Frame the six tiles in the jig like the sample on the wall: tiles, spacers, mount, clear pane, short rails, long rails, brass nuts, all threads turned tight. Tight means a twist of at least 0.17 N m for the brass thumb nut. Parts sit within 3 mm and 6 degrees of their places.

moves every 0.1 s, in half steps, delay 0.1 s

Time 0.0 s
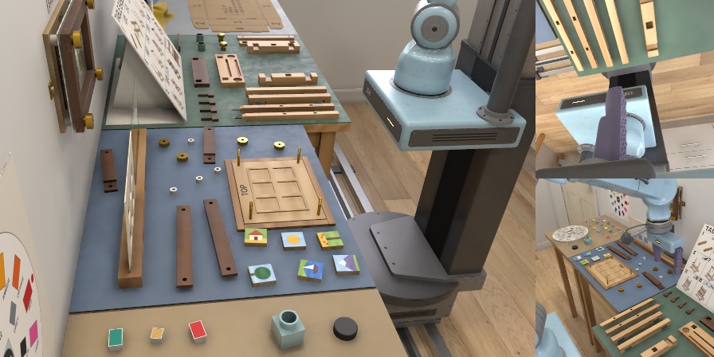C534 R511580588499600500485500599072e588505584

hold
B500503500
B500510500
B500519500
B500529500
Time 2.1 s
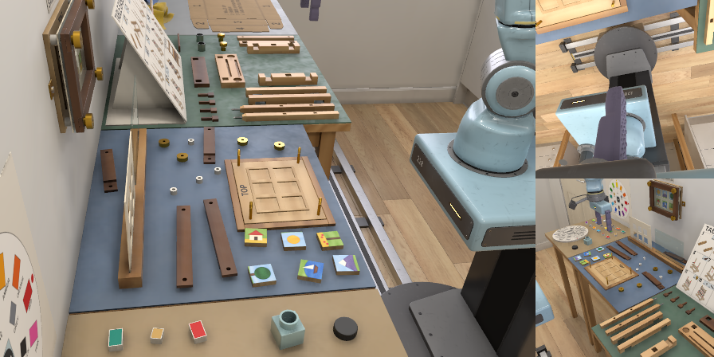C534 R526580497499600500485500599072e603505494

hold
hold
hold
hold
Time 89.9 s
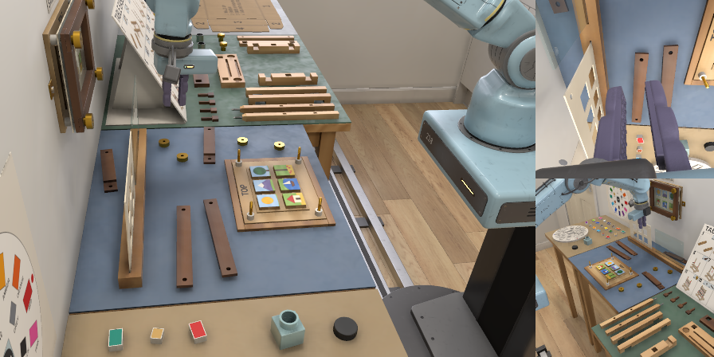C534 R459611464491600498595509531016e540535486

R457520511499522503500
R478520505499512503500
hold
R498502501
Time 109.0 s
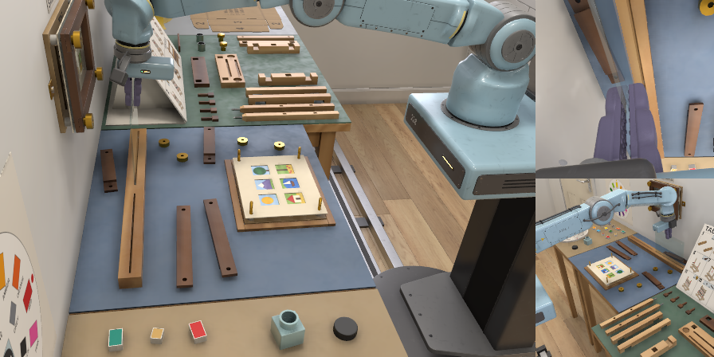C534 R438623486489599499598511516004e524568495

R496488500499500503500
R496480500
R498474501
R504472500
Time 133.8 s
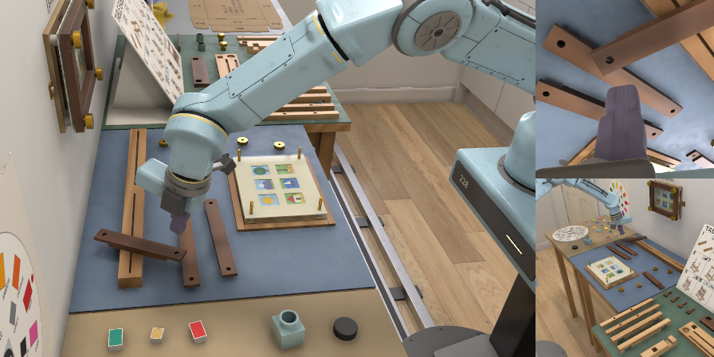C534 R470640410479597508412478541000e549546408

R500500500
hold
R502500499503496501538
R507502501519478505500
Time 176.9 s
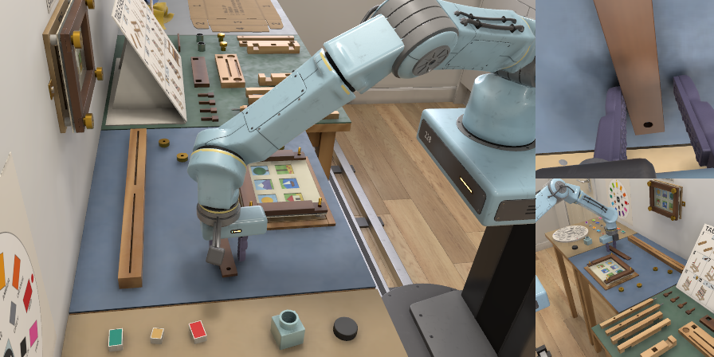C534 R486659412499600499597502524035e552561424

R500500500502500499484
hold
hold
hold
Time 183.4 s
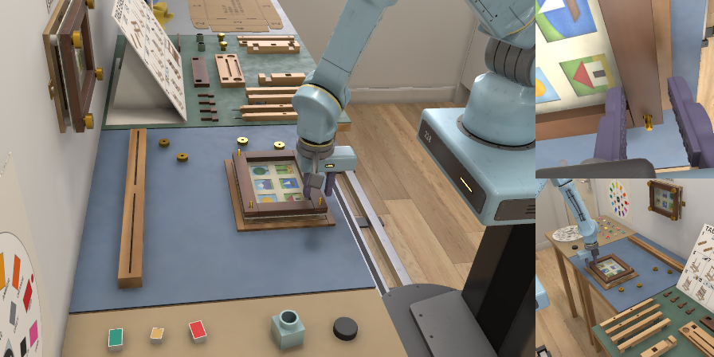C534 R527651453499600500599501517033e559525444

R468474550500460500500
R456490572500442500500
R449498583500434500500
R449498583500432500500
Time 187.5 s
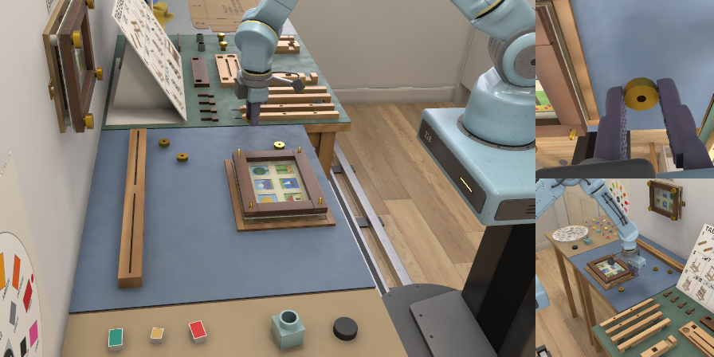C534 R499643507499600500469500595024e547524499

R588494451500426500500
R587502454500426500500
R580506457500432500500
R551518471500456500500
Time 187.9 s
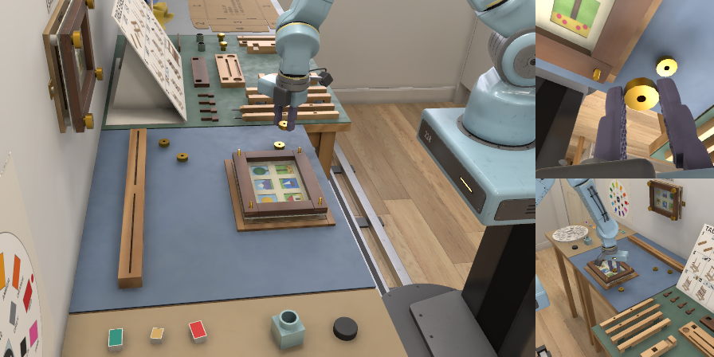C534 R520639495498600500419499559024e555515497

R523526487500480500500
R506520498499494498500
hold
R500500500
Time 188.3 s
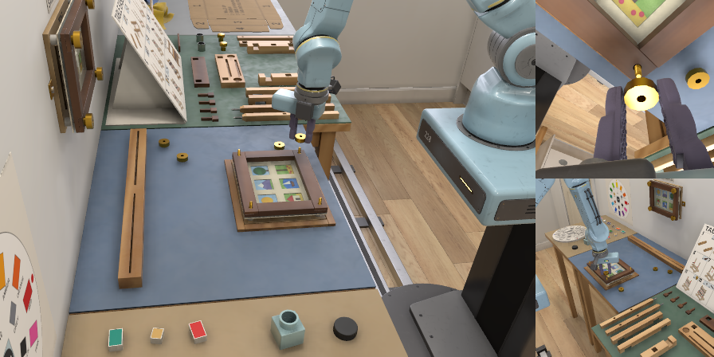C534 R527643491499600500408499540024e554516495

hold
hold
R500504500
R500510500
R500512500
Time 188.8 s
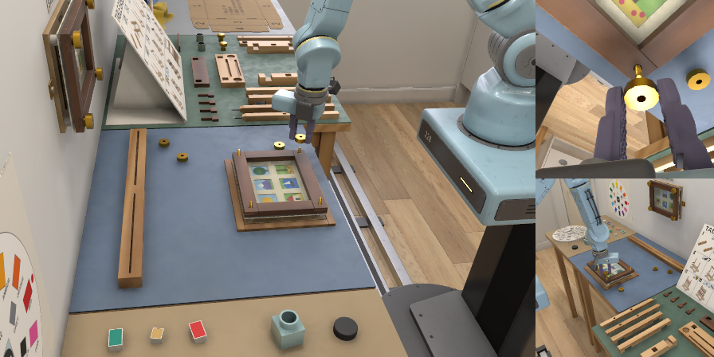C534 R527644491499600500409499540024e554516495

R500510500
R500510500
R499512498
R499512498
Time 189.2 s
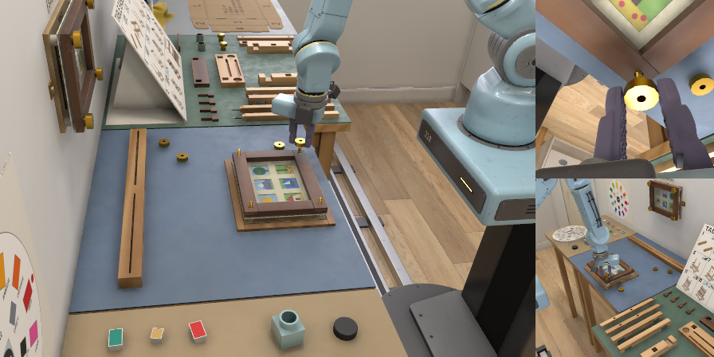C534 R527646491499600500409499541024e552518495

R500510500
R500512500
R500510500
R502506499
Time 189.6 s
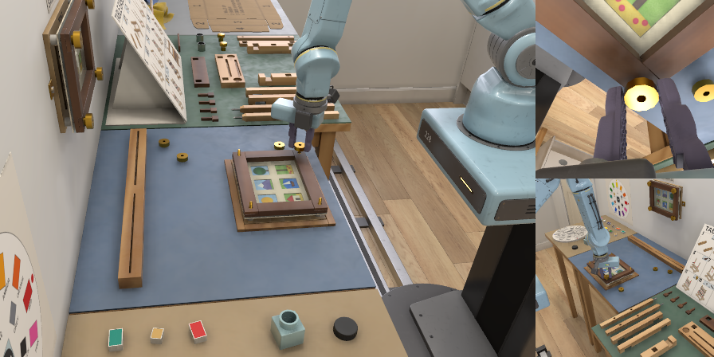C534 R527649491499600500409499541024e550520494

hold
hold
R499502498500524500500
R499500496500550500500
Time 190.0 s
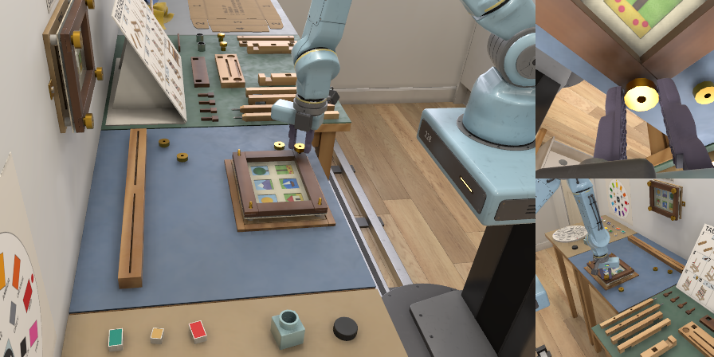C534 R527649490499600500409499542024e550520494

R496500495502572499500
R493500494502588499500
R491500495500594500500
R490500496500596500500
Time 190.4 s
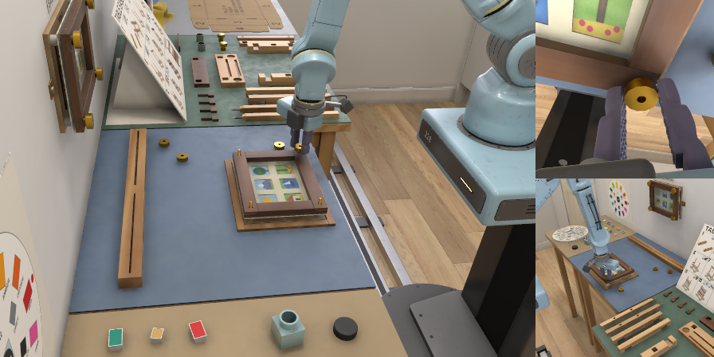C534 R526649489499600500440499580024e550520490

R490502497500596500500
R489502500500594500500
R490502502500596500500
R491502504500590500500
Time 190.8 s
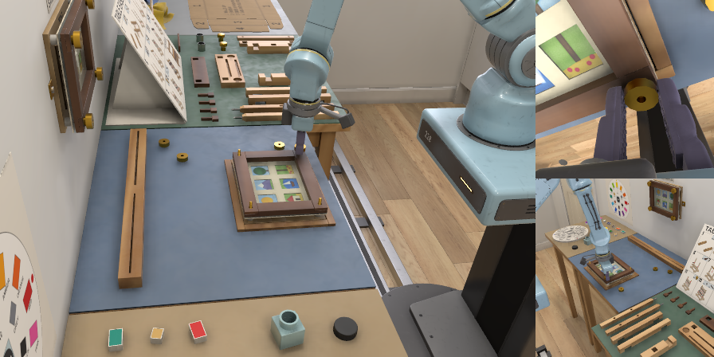C534 R524649489499600500518500598024e549521484

R493502503500580500500
R493500505500566500500
R495500504498548501500
R496502501498530501510
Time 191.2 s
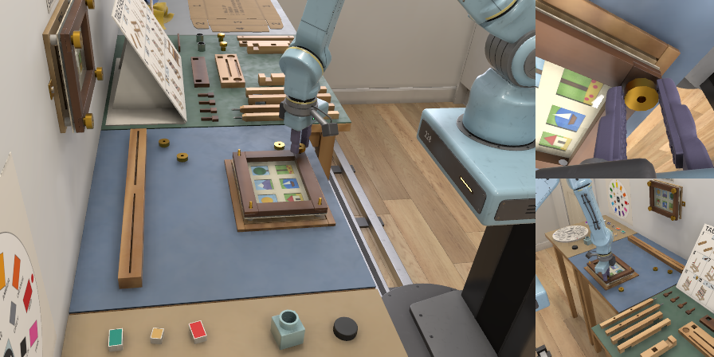C534 R522649490499600500568501573024e549522480

R497500499500514500500
R499498498500504500500
R502490499
R500486500501500502500e511490491
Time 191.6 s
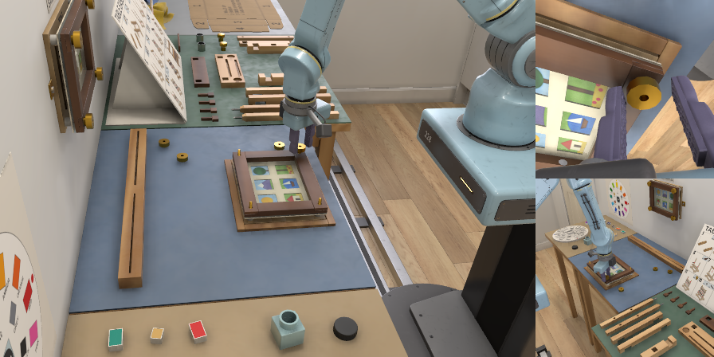C534 R522649490499600500575501566034e549522479

R497488508501500513500e513484516
R495492515501498523500
R496494523500500528500
R498496516501500523500
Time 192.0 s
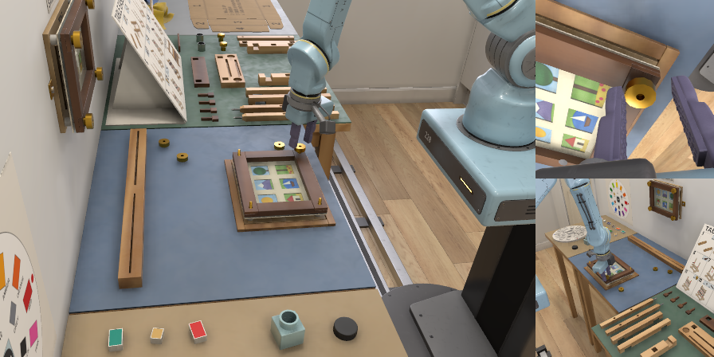C534 R521647492487599500574509566034e551519484

hold
R502504499
R502506499
R501508504
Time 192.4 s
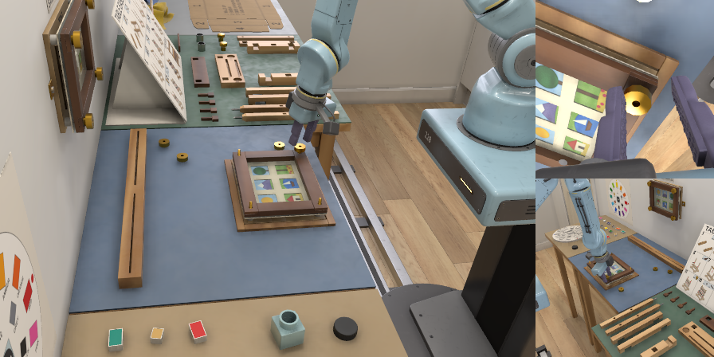C534 R521647493480598501573515566034e552518497

R500508504
R504508509
R511508517
R520508513
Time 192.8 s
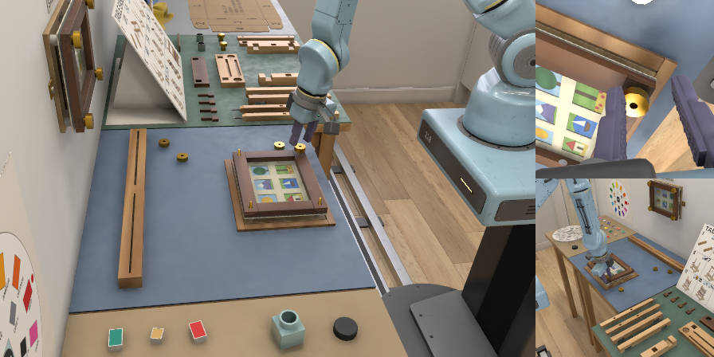C534 R522647494479598501573515566034e552519498

R526510500
R520510485
R507510474
R492510475
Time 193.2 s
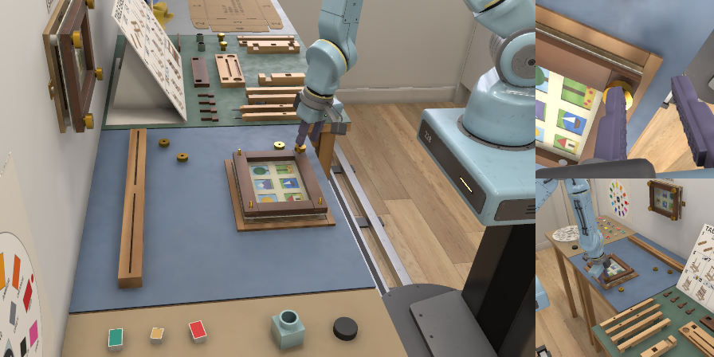C534 R525647494479598501574515566034e553518501

R479510485
R475510502
R479508517
R493510525
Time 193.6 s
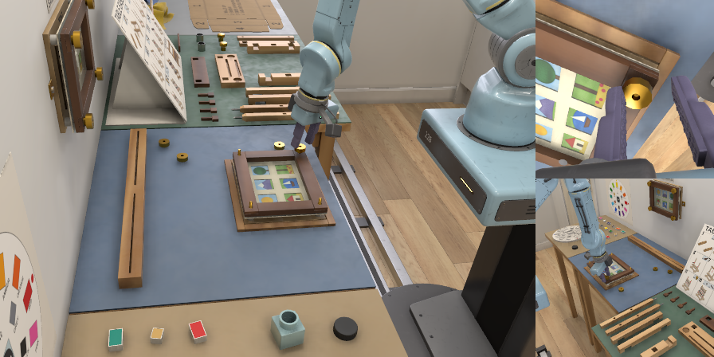C534 R522647492480598501573515566034e552519496

R510510524
R520508513
R527508498
R519510484
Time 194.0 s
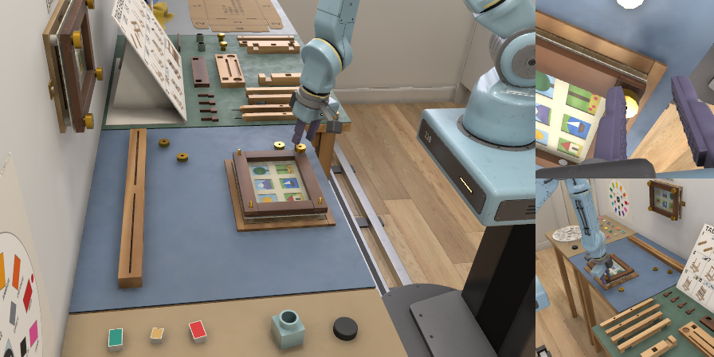C534 R524647496479598501573515566034e553519501

R507510474
R492510475
R477510486
R475508502
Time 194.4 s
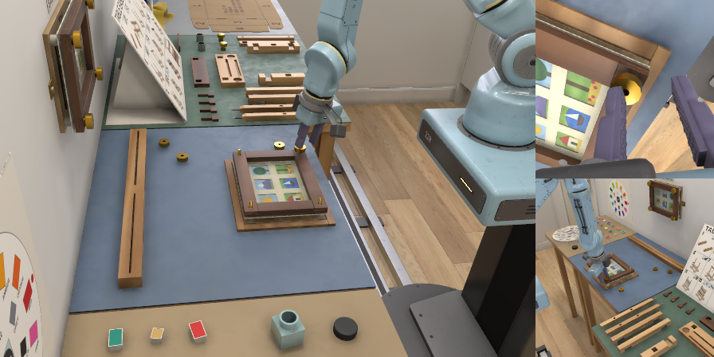C534 R525647492479598501574515566034e552518498

R480510515
R495510524
R510508524
R521508515
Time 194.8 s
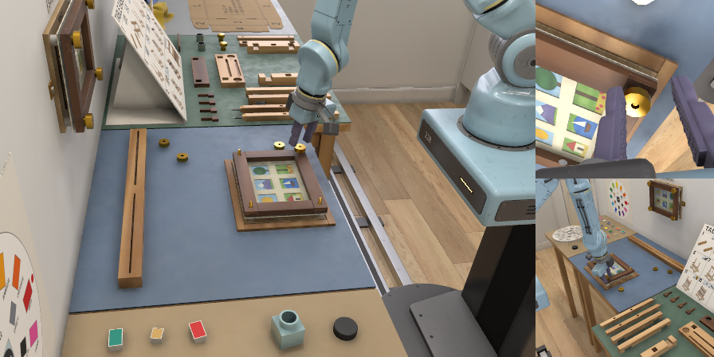C534 R522647494479598500573515566034e552519498

R525510498
R519510484
R507510474
R492508475
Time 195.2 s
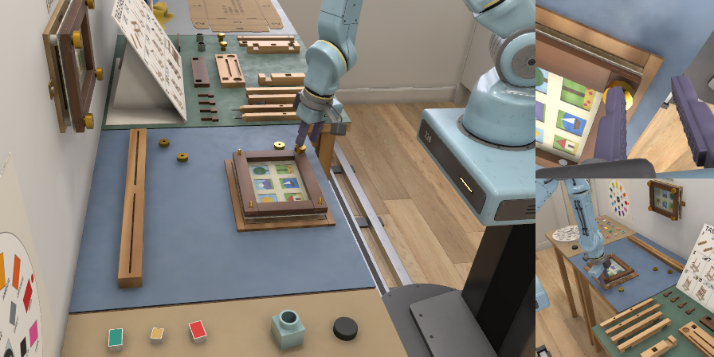C534 R525647494479598501574515566034e553519501

R479510485
R475510502
R481508516
R493508525
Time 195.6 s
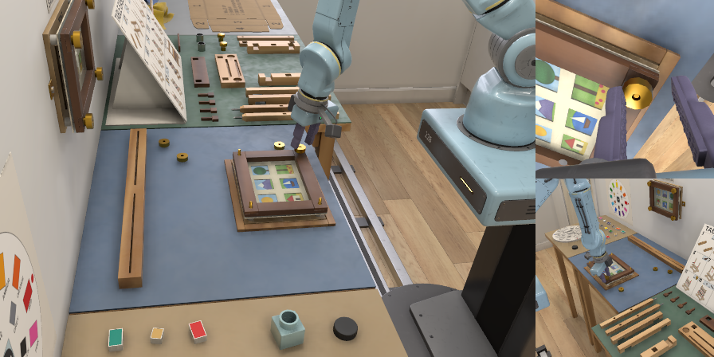C534 R522647492480598501573515566034e552519496

R510508524
R520510513
R525510498
R519508484
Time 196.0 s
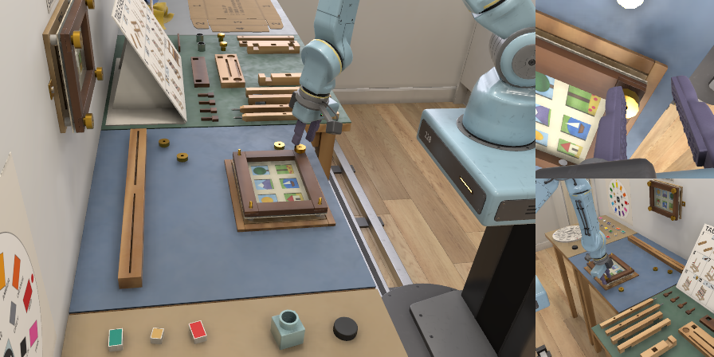C534 R524648496479598501573515566034e552519501

R507508474
R492510475
R479510485
R475508502
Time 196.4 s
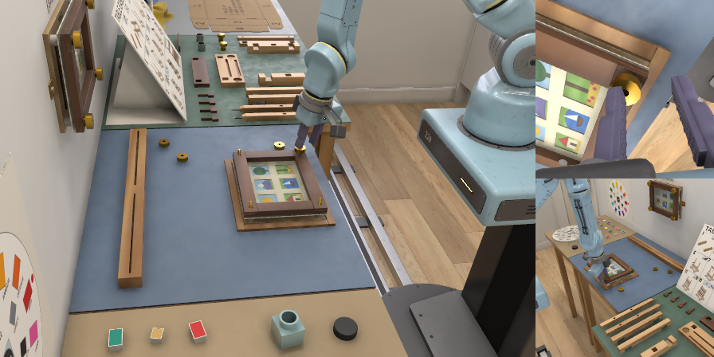C534 R524648492480598501574515566034e552519498

R478510515
R493510525
R510508524
R520508513
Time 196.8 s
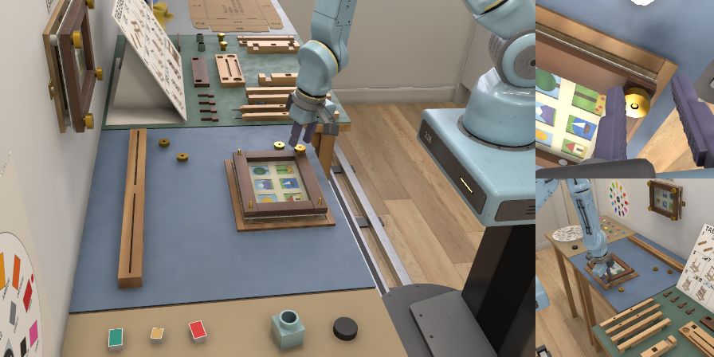C534 R522648495480598500573515566034e552519498

R525508498
R519508484
R507510474
R492510475
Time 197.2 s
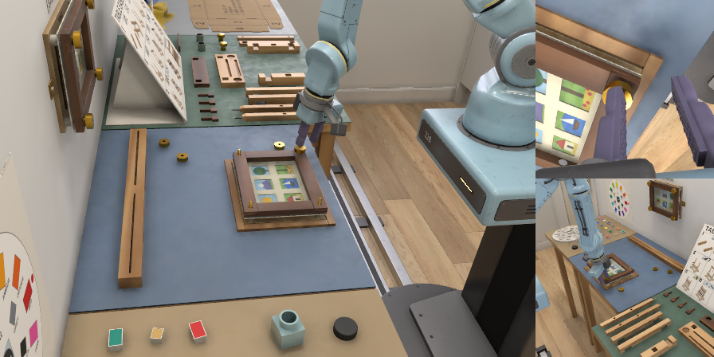C534 R525648494479598501574515566034e552519501

R480508489
R480508497
R486508502
hold
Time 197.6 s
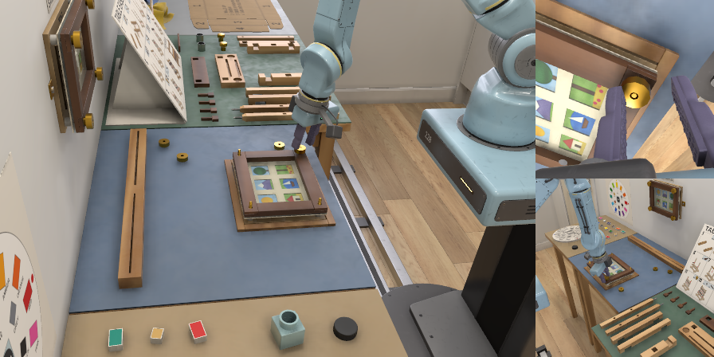C534 R523648492480598501573515566034e552519497

hold
R491508510
R490508519
R501510523
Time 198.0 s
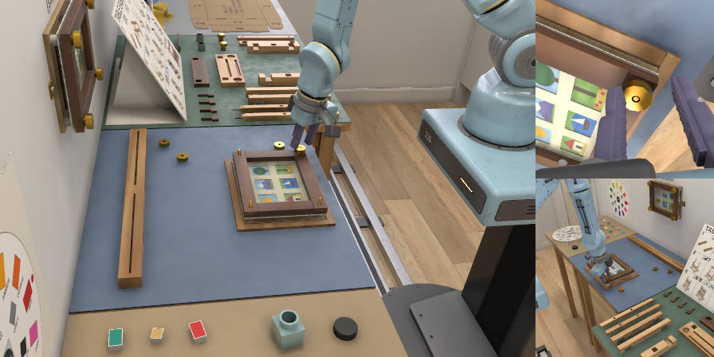C534 R522648493480598500573515566034e551519497

R515510520
R525510507
R525510492
R515510479
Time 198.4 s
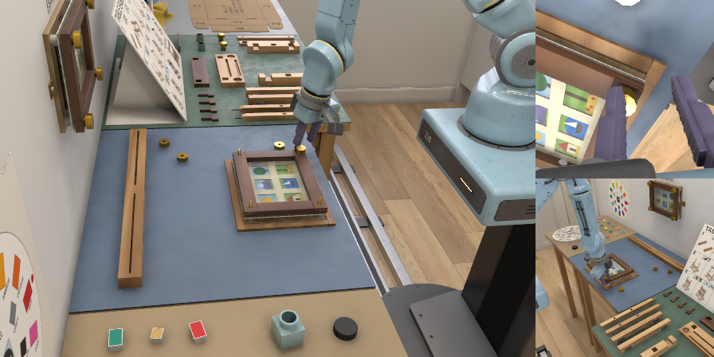C534 R524648495479598501573515566034e552519502

R501510471
R487510477
R475510491
R477510507
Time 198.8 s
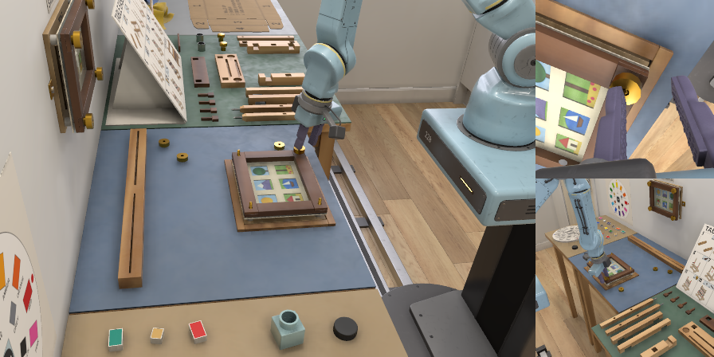C534 R524648492480598501574514566034e552519498

R484510519
R497510525
R512510523
R522510511
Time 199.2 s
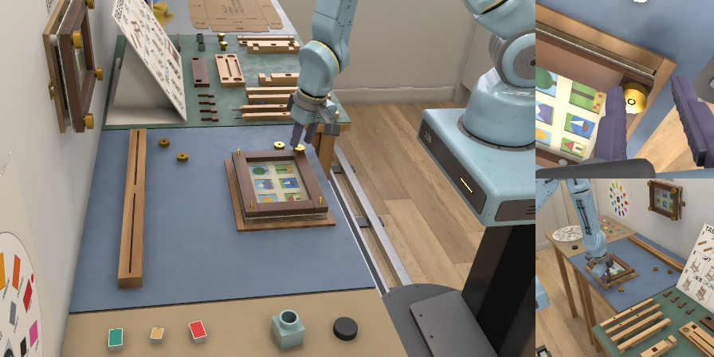C534 R522648494480598500573515567034e552519499

R524510495
R514510481
R501510476
R496504480
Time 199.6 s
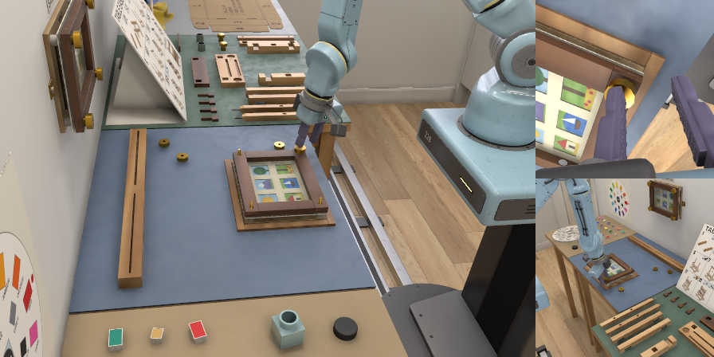C534 R525648494479598501573515566034e552519501

R497498488500500496497
R496500491500500489500
R492500490498500479500
R487502490498500475500
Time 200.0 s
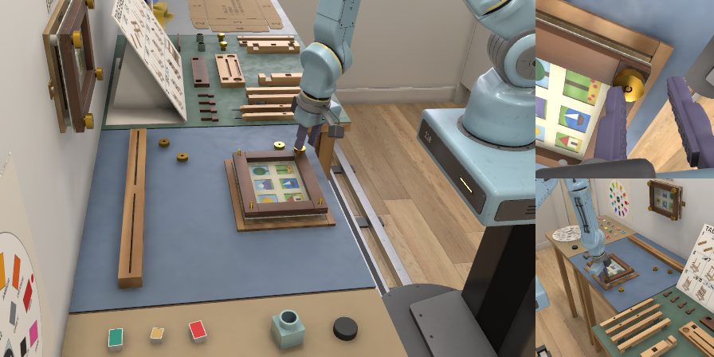C534 R524648491485599501574511566031e552518493

R485500491499500477500
R491504495498500486500
R497512499
R501514502
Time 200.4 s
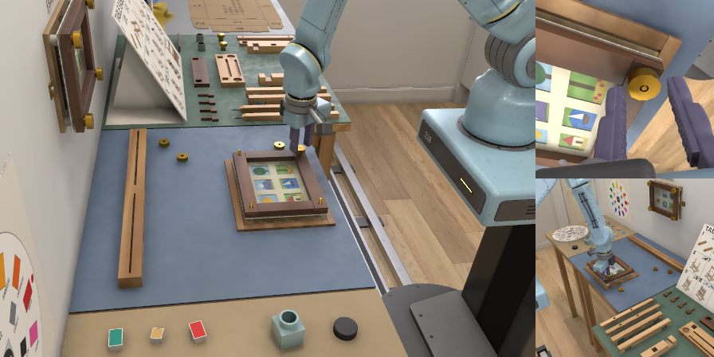C534 R522648489499600499575501566031e550522476

R503512501500500500486
R503506501
R501502504
R501500502
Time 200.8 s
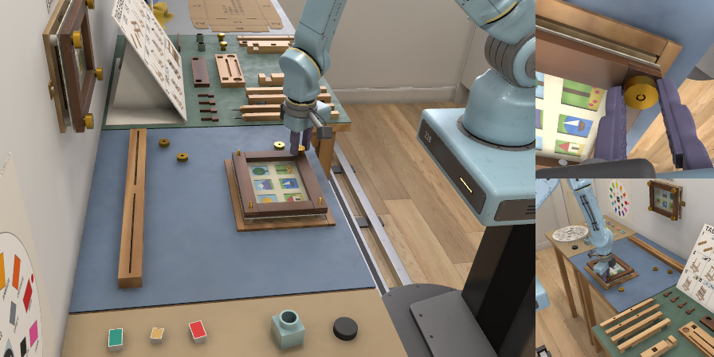C534 R522650490499600499575501566024e548523477

hold
hold
R499500503501518502490
R498500505500538500500
R500502504500550500500
